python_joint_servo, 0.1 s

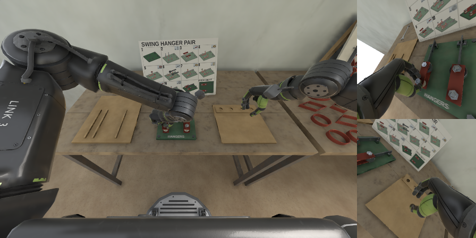R joints 122 77 -113 124 79 -62 37, 435 -288 119, -1 -1 -100, 97 25 -1, 24, tips 15 27 124, 24 66 125, 6 66 125, -10 40 66, -21 39 59. L joints 109 11 -111 114 78 -100 145, 414 54 54, 3 3 -100, -71 -70 -4, 14, tips 15 -33 124, 23 -61 125, 6 -62 125, -10 -40 64, -22 -39 58. Torso joints 329. Base. Head 0 50. Camera 99 -2 464, 64 0 -77, 0 -100 0
right.servo_j([2.122, 1.339, -1.965, 2.170, 1.381, -1.089, 0.638])
right.gripper.move(0.024)
right.move_thumb(0.015, 0.027, 0.124)
right.move_index(0.024, 0.066, 0.125)
right.move_middle(0.006, 0.066, 0.125)
right.move_ring(-0.010, 0.040, 0.066)
right.move_little(-0.021, 0.039, 0.059)
left.servo_j([1.904, 0.185, -1.931, 1.994, 1.362, -1.741, 2.536])
left.gripper.move(0.014)
left.move_thumb(0.015, -0.033, 0.124)
left.move_index(0.023, -0.061, 0.125)
left.move_middle(0.006, -0.062, 0.125)
left.move_ring(-0.010, -0.040, 0.064)
left.move_little(-0.022, -0.039, 0.058)
torso.move(0.329)
base.move(0.000, 0.000, 0.000)
head.move(-0.001, 0.871)

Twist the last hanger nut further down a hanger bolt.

right.servo_j([2.122, 1.338, -1.965, 2.172, 1.381, -1.090, 0.640])
right.move_middle(0.007, 0.067, 0.125)
right.move_ring(-0.010, 0.041, 0.066)
right.move_little(-0.022, 0.039, 0.059)
left.servo_j([1.923, 0.259, -1.947, 2.105, 1.228, -1.642, 2.361])
left.gripper.move(0.009)
left.move_thumb(0.015, -0.035, 0.123)
left.move_index(0.023, -0.059, 0.125)
left.move_middle(0.006, -0.060, 0.124)
left.move_ring(-0.010, -0.040, 0.061)
left.move_little(-0.021, -0.039, 0.056)
